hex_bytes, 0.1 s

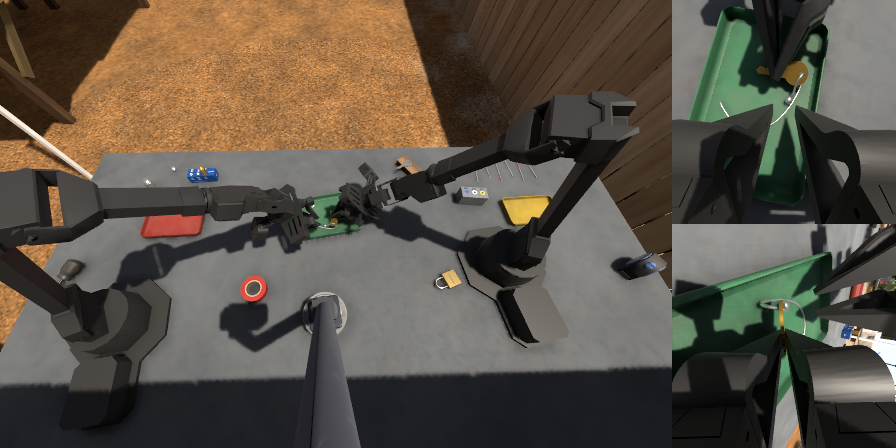R -7 624 360, -78 62 2, -62 -78 0, 1. L -55 608 331, 52 83 20, 33 2 -94, 20. Camera 1509, 0 88 47, 100 0 0

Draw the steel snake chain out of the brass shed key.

8047FB7FC800800800FFF80D81287480080280FB26
